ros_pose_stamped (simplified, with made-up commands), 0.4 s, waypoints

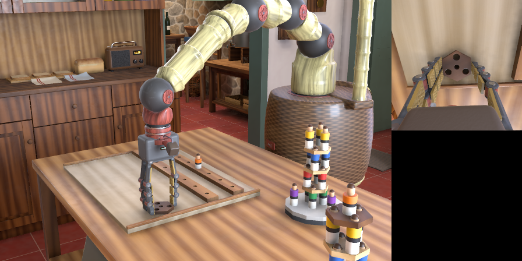R 726 412 35, 0 0 -100, -97 -23 0, 58. Base. Camera 981 1478 537, -30 -91 -28, -95 32 -2
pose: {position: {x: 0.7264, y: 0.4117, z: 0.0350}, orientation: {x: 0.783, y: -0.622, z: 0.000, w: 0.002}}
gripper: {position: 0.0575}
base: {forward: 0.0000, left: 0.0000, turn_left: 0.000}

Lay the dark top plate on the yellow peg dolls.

pose: {position: {x: 0.7259, y: 0.4119, z: 0.0351}, orientation: {x: 0.787, y: -0.617, z: 0.000, w: -0.004}}
gripper: {position: 0.0477}
base: {forward: 0.0005, left: 0.0003, turn_left: 0.000}
